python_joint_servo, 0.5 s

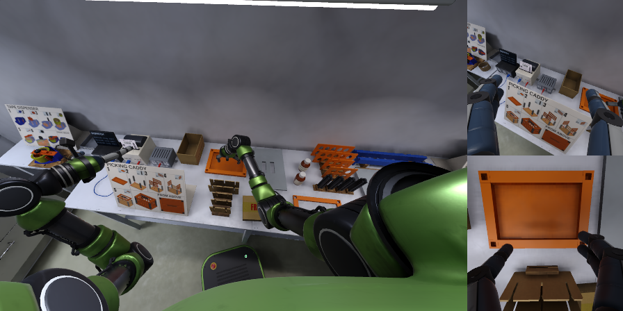R joints -6 18 81 33 -77 107, 632 -119 120, 16 -7 -98, -28 -96 2, 103, tips 0 -61 146, 12 59 147, -12 59 146. L joints 36 15 140 71 -108 86, 524 333 489, 84 0 -54, 0 -100 0, 126, tips 0 75 145, 12 -74 147, -12 -74 147. Torso joints 776. Base. Camera 105 -17 922, 57 -14 -81, -24 -97 0
right.servo_j([-0.097, 0.315, 1.421, 0.581, -1.342, 1.863])
right.gripper.move(0.103)
right.move_thumb(0.000, -0.061, 0.146)
right.move_index(0.012, 0.059, 0.147)
right.move_middle(-0.012, 0.059, 0.146)
left.servo_j([0.626, 0.259, 2.446, 1.243, -1.886, 1.500])
left.gripper.move(0.126)
left.move_thumb(0.000, 0.075, 0.145)
left.move_index(0.012, -0.074, 0.147)
left.move_middle(-0.012, -0.074, 0.147)
torso.move(0.776)
base.move(0.000, 0.000, 0.000)

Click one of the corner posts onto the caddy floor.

right.servo_j([-0.096, 0.326, 1.507, 0.570, -1.426, 1.916])
right.gripper.move(0.088)
right.move_thumb(0.000, -0.051, 0.146)
right.move_index(0.012, 0.049, 0.147)
right.move_middle(-0.012, 0.047, 0.146)
